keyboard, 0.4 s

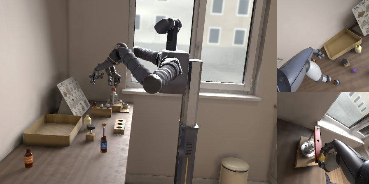R -175 464 2214, 0 100 0, 49 0 87, 24, tips 13 27 124, 24 67 125, 6 64 124, -10 43 56, -22 41 51. L -192 307 1544, 0 100 0, 100 0 2, 73, tips 15 -3 125, 24 -91 126, 7 -91 125, -10 -40 66, -22 -39 60. Base. Camera 682, 1 22 98, 100 -6 0

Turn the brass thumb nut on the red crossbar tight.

R> q1 z12 thumb 0 -6 0 index 0 3 0 middle 1 8 0 ring 0 -2 6 little 0 -1 3
